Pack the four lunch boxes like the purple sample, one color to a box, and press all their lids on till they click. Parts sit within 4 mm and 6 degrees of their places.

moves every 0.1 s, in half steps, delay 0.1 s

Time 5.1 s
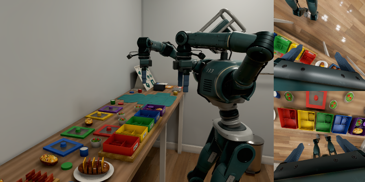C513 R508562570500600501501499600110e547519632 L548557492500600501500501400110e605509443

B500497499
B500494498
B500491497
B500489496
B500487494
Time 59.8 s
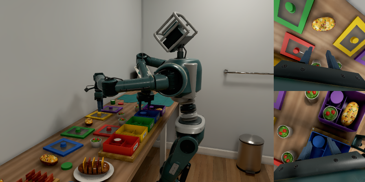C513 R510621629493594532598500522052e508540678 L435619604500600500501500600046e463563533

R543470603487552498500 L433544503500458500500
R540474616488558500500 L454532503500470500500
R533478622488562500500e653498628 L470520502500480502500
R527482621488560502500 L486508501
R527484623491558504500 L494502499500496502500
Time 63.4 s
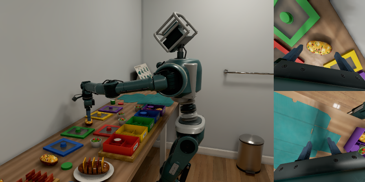C513 R547612719500600500521500402052e620570711 L417631605500600501473499596107e464568546

L500536500
L500532500
L500518500
hold
hold
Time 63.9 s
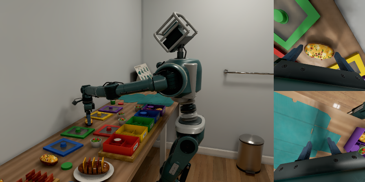C513 R547612719500600500521500402052e620570711 L417637605500600501473499596107e464571547

hold
L500500500500500500497
L500500500500500500496
hold
L500500500500500500497
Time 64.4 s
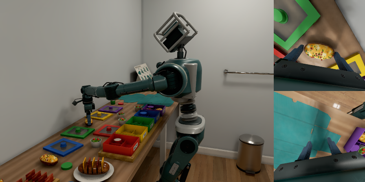C513 R547612719500600500521500402052e620570711 L417638605500600501473499596103e464572547

hold
L500500500500500500497
hold
hold
L500500500500500500497
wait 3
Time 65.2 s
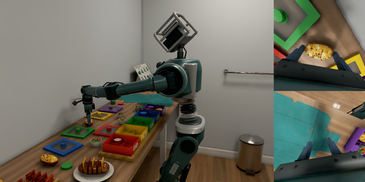C513 R547612719500600500521500402052e620570711 L417638605500600501473499596095e464572547

hold
L500500500500500500497
L500500500500500500508
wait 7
L508486500
L523468502498504500500
L558454505498510500500
L593452508500516500500
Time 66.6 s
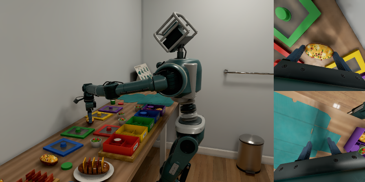C513 R547612719500600500521500402052e620570711 L420633605500600500475500597095e464570545

L618454509500522500500
L630458508500522498500
L635462509500522498500
L637466509500522498500
L637470509500524498500
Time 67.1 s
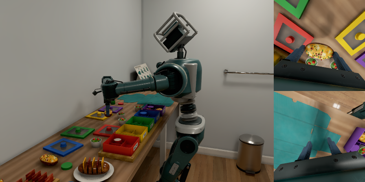C513 R547612719500600500521500402052e620570711 L454622607499600500495500600095e463567533

L637472511500524498500
L637476511500522498500e498494531
L639480513500522500500e497492546
L639484511500524500500
L639488511500524498500
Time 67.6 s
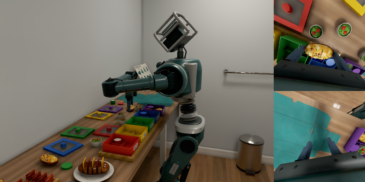C513 R547612719500600500521500402052e620570711 L487616609499600500514500599095e463565538

L625494511500520498500
L606500509500516498500
L575502505500512498500
L546504503500508500500
L521502502
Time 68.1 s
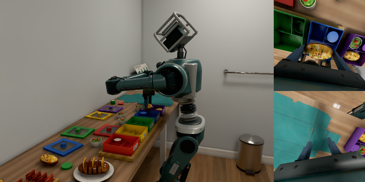C513 R547612719500600500521500402052e620570711 L518615611500600500531500595095e465566557

hold
L502500502500500498500
hold
L500500500
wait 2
R500500500500500500497 L512504500500502500500
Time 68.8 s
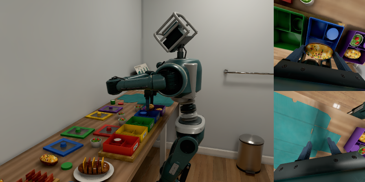C513 R547612719500600500521500402052e620570711 L520615612500600500532500595095e466567559

L522510500500504500500
L524518499
L516524501500502500500
L506532501
L502542500
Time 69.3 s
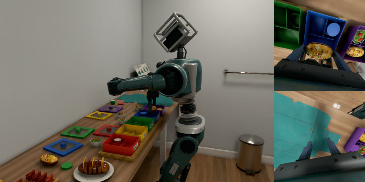C513 R547612719500600500521500402049e620570711 L524619611500600500534500594095e467569562

L500548500
L500546500
L500538500
L500526500
L500516500
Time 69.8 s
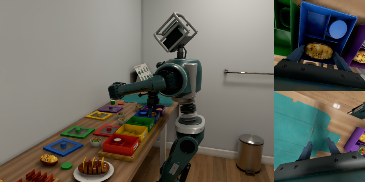C513 R547612719500600500521500402049e620570711 L524631611500600500534500594095e468575561

L500508500
hold
hold
hold
L500500500500500500510
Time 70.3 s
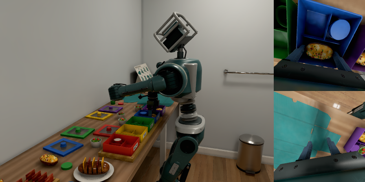C513 R547612719500600500521500402049e620570711 L524633611500600500534500594095e468577561

L500500500500500500507
hold
hold
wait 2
R510500518500510502500 L500488500
R522500540499522506500 L500474500
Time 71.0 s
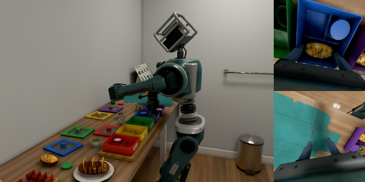C513 R547612719500600500521500402049e620570711 L524633611500600500534500594102e468577561

R539504572498540509500e532506475 L500460500
R553508599500556512500e536510468 L495454497
R563512618503564514500e531518469 L471454475
R566514623505566515500e520520476 L443456448500502500500
R568518625507568513500e511516485 L417464425500504500500
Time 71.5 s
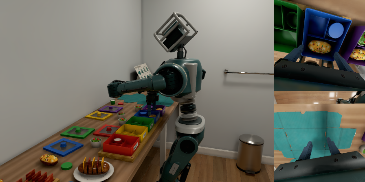C513 R559613740491600501481500402049e628573704 L522623610500600500534500594102e466571558

R568520625509568513500e503512493 L403472416500506502500
R568522625509568513500e495506503 L399476412498506502500
R569526629511568512500e486504511 L396478409498504500500
R569526627514568509500e479500518 L398482410498504500500
R568526623516566507500e472496524 L398486410500506500500
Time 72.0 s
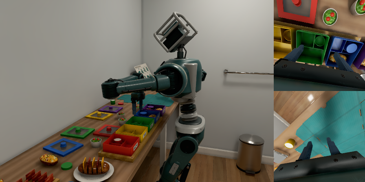C513 R578620774484598516426499432049e628576704 L496615587500600500538500592102e466563519

R563524612513560505500e467492527 L396486411
R554520595513552503500e465488530 L395488407498504500500
R536512568511536502500e470490524 L395490407498506500500
R521506543506522501500 L396490409498506500500
R508502521504510499500 L398492410498506502500
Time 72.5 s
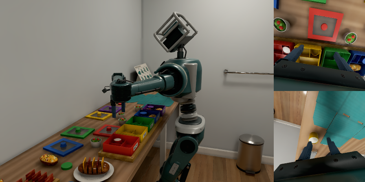C513 R593626800492595532403499476049e619573711 L468612563501600500542499591102e481558489

L396496409
L396498409498504500500
R500500500 L399500412498506500500
L409504423
L424506436500504502500
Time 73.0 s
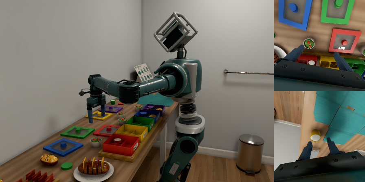C513 R594626802493594533402500480049e618573712 L440610539500600500546500589102e489558481

L448506457
L469504476
L486502491498502500500
L495502497
hold
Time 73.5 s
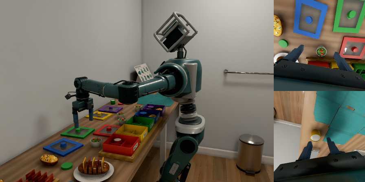C513 R594626802493594534402500480049e618573712 L428611528500600500548500588102e488558482

hold
hold
R510506508
R519514514
R519524514500502500500
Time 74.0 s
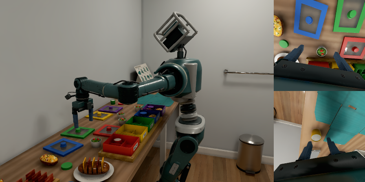C513 R596627803494594533402500480049e617572712 L428612528500600500549500587102e488558482

R512528510
R505526505
R502522502
R500514502
R500508500
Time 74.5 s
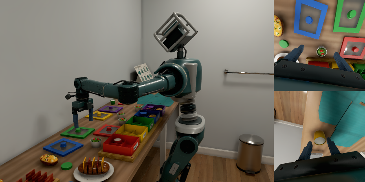C513 R598634805494594533402500481049e615573714 L428612528500600500549500587102e488558482

hold
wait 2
R500500500500500500497
R500500500500500500496
hold
R500500500500500500497
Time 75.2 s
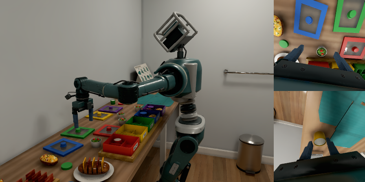C513 R598634805494594533402500481045e615573714 L428612528500600500549500587102e488558482

hold
R500500500500500500497
hold
hold
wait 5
R497484496500496500500
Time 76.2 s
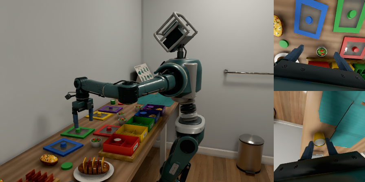C513 R598634805494594533402500481040e615573714 L428612528500600500549500587102e488558482

R491466486500492500500e520506486
R476456454500484500500 Le500492498
R462452422500474500500
R453456397500466500500
R443462381500462500500e559524439
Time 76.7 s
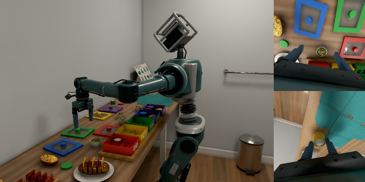C513 R593626796490594533405500469040e623575707 L428612528500600500549500587102e488557482

R440472373498460500500e549524441
R440478373498460500500e540518447
R439484372498460500500e533514452
R437486370498460502500e526512458
R437488370496460501500e523510463
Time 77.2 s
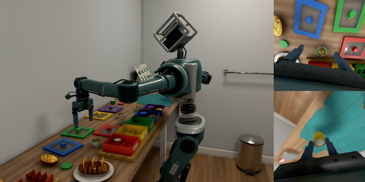C513 R578617764479594528421501438040e636580692 L428612528500600500549500587102e488557482

R439490370496460501500e516506470
R439492370498460500500e512504477
R439492370498460500500e507502486
R428492376496456501500e496498509
R418492386496452501500e481490537
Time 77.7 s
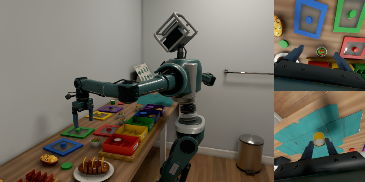C513 R561614729471594519449501414040e641582684 L428612528500600500549500587102e488557482

R401494404498450500500e456480574
R384494423498450500500e427468605
R379494427498456500500e403450616
R382496420498462500500e386432611
R391498408498468500500e373412599
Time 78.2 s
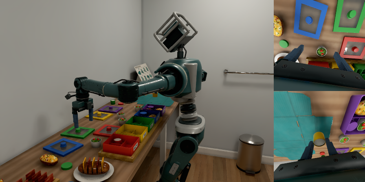C513 R534612705466594505489501401040e626574705 L428611528500600500549500587102e488557482

R400498400498472500500
R410500388498474500500
R421500381498476500500
R435500372498476500500
R449500368498476500500e332434489
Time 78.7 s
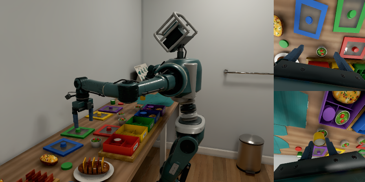C513 R508611678466594496516501401040e587550725 L428612528500600500549500587102e488557482

R464500362498476500500e334444466
R478500362498474498500e345456450
R494500360498472498500e356466435
R506500360500470500500
R523502361500466500500 L500500500
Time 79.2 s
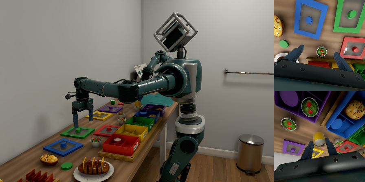C513 R500611642469594487539501408040e544536715 L428612528500600500549500587102e488557482

R535502360498460500500e389494404
R524502367498456500500e406494397
R500502369498456500500e417500394
R471504369498458498500e429508394
R453504371498460498500e442514393
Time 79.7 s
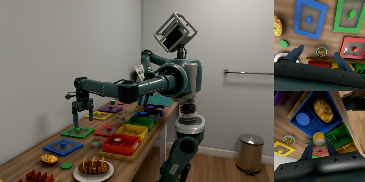C513 R504611605475594477569501428040e515534688 L428612528500600500549500587102e488557482

R445504370498460500500e452520393
R444504373498460500500
R448504386498464500500
R455506401498470502500
R467504429500480502500
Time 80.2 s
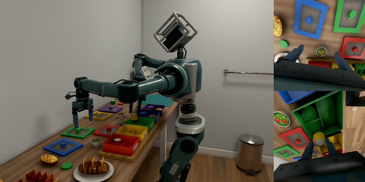C513 R491613572486594469590500457040e503541661 L428612528500600500549500587102e488557482

R479502455500488500500
R486502480498494500500
R493502493
hold
hold
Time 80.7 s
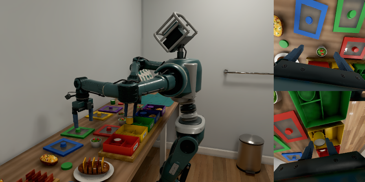C513 R486613561489594468595500468040e501545651 L428612528500600500549500587102e488557482

R500500500
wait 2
R494504493
R491510486500502500500
R491516486
R492520489500502502500
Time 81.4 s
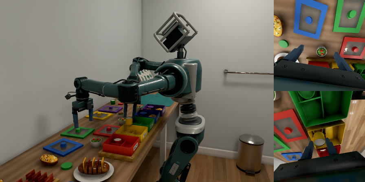C513 R485614559489594468594500467040e501546649 L428612528500600500549500587102e488557482

R497532495
R500542498
R500548500
R498546500
R500538500
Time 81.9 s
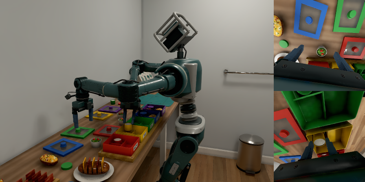C513 R484624558488594468594501466040e500551646 L428612528500600500549500587102e488557482

R500528500
R500516500
R500508502
hold
R500502500
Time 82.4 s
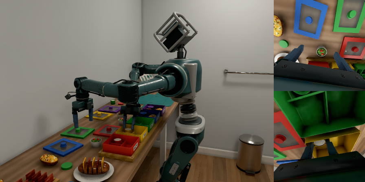C513 R484631558488594468594501466040e500554646 L428612528500600500549500587102e488557482

hold
hold
R500502500500500500506
hold
hold
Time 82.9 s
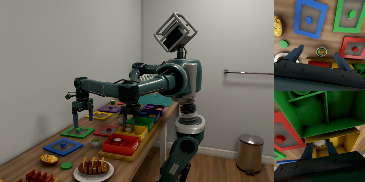C513 R484631558488594468594501466042e500554646 L428612528500600500549500587102e488557482

hold
R500498500
R500488500
R500478500
R500470500
R501462506502502500500
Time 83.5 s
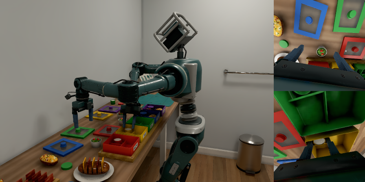C513 R484629558488594468594501466046e500553646 L428612528500600500549500587102e488557482

R506462538504506497500
R509466576505510497500
R512474610507512496500e513454585
R516484631511516496500e522456598
R518490641511518494500e532466608
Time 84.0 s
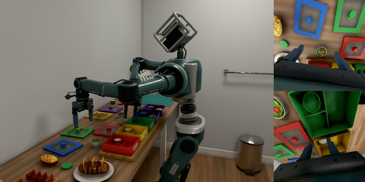C513 R486619573487595472592501460046e502544658 L428612528500600500549500587102e488557482

R519496643511518494500
R519500643513518493500
R521502643513516491500
R521504643511516492500
R519508645511518492500e577490597
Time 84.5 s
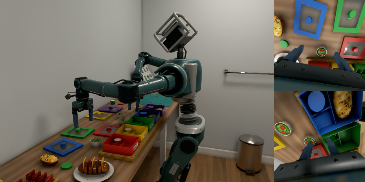C513 R491618611489598484584501446046e514538688 L428612528500600500549500587102e488557482

R519510643513518491500e581492586
R518512641511518492500e585502577
R518518641511518492500e590510573
R520522639511516492500e588512560
R518524627511516492500
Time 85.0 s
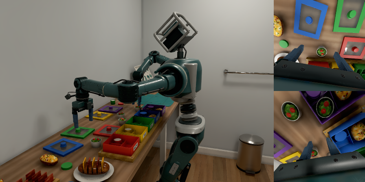C513 R497620648494600494574500432046e536538711 L428612528500600500549500587102e488557482

R514522601507512493500
R510518571505508495500
R507514544504506497500
R502508520e509514504
Re505516505
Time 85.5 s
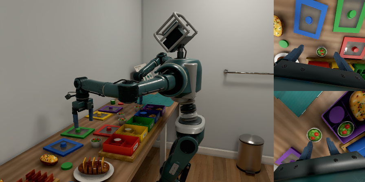C513 R500626672499600499567500425046e552542719 L428612528500600500549500587102e488557482

R498500500502500500500
R500500500
hold
hold
hold
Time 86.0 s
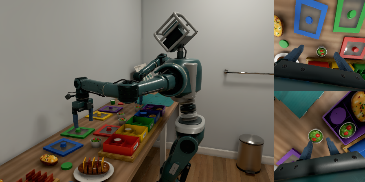C513 R501626673500600500566500425046e552543720 L428612528500600500549500587102e488557482

R500502508500500500519
R501506516
R502510520
R502510518
R503512514
R502516508
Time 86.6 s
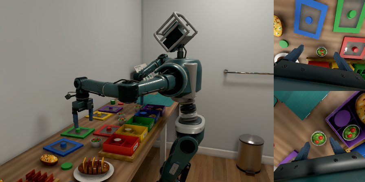C513 R501627677500600500566500425065e554545721 L428612528500600500549500587102e488557482

R501524504
R500528500
R500524500
R500514500
hold
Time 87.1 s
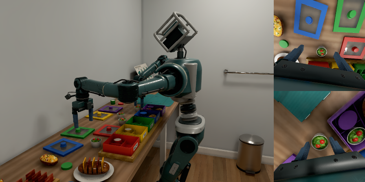C513 R501634678500600500566500425065e554547721 L428612528500600500549500587102e488557482

hold
R500500500
hold
R500500500500500500488
hold
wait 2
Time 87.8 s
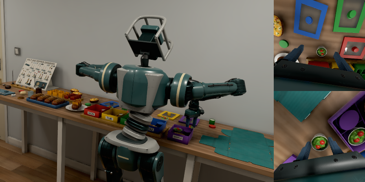C513 R602639613500600500420500440058e641552557 L459616699500600500583500444102e408562643

R500498500
R500480500500500500496
R496458501
R477438500500504500500
R451426502500508500500
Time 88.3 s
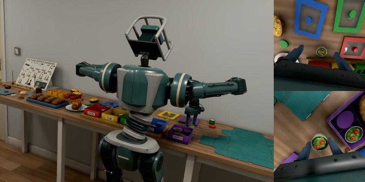C513 R601633613500600500420500441056e641551556 L459616699500600500583500444102e408562643

R416426504500510500500e483460540
R388438503498512501500e470452569
R373452502498512501500e455454590
R370464503498512501500e445462597
R368480503501512502500e432470601
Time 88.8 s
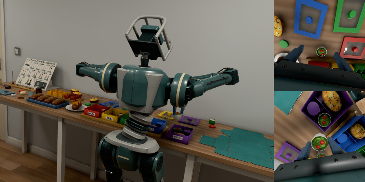C513 R578617614501600500414501448056e634540570 L459616699500600500583500444102e408562643

R368492503501512502500e418478603
R382506503501510502500e416488591
R401516502501510502500
R436518502
R463516502501504502500
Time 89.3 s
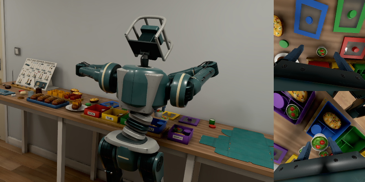C513 R546616615501600500410501457056e613535595 L459617699500600500583500444102e408562643

R484510503
hold
hold
hold
hold
R489506499500502500500
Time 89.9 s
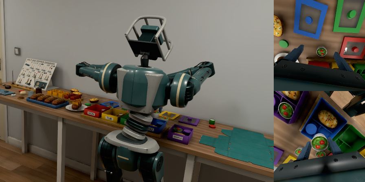C513 R541618615500600501409500459056e609536599 L459616699500600500583500444102e408562643

R479512500
R477518500499502498500
R485524500500502500500
R492536500
R498544501
